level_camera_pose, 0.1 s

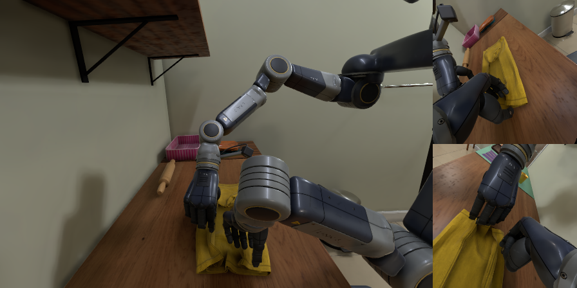R -32 327 420, -1 100 -2, -20 -2 -98, 0, tips 21 44 80, 18 48 125, 6 44 74, -10 40 67, -23 39 59. L 58 337 350, 0 100 -1, 11 -1 -99, 33, tips 15 -23 124, 21 -70 126, 4 -70 125, -12 -71 121, -28 -73 109. Base. Camera 394, -1 27 96, 100 5 0
R492582355499600498480498402000t500500500i500500500m500500500r500500500l500500500 L515584337500600499511499401033t500500500i500500500m500500500r500500500l500500500 B500500500

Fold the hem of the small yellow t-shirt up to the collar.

R491582355500600500483500401000t500501500i500499499m501500501r500500501 L515584337500600500505500400033t500500501m500499500
